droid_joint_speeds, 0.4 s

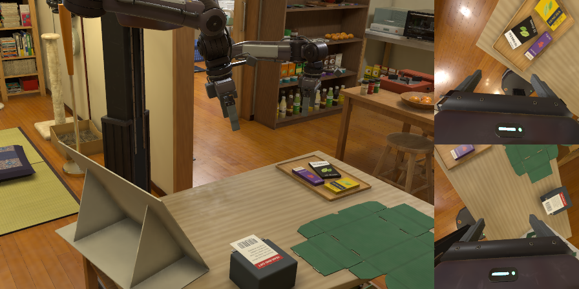R joints 65 75 -81 121 -64 -17 95, 421 -270 1079, 23 12 -97, 56 -83 3, 100. L joints 18 -2 9 80 -33 -98 25, 533 228 981, 0 0 -100, 0 -100 0, 110. Torso joints 945. Base. Camera 825 -1327 1494, -35 85 -40, 92 40 3

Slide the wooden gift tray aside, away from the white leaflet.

[0.01, -0.07, 0.01, -0.05, -0.03, 0.03, 0.14, 0.09, 0.00, 0.00, 0.00, 0.00, 0.00, 0.00, 0.00, 0.00, 0.000, 0.000, 0.000, 0.000]
